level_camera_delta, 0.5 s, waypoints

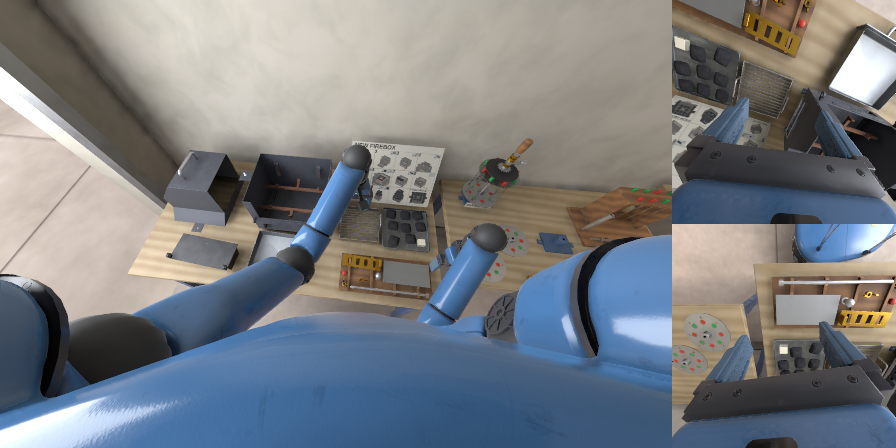R 380 727 237, 0 100 0, -100 0 -6, 94. L 58 662 435, 0 100 0, -100 0 -6, 94. Base. Camera 990, 0 88 48, 100 0 0

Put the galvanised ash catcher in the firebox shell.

R503502501500500500500 L503501502500500500500 B501498500
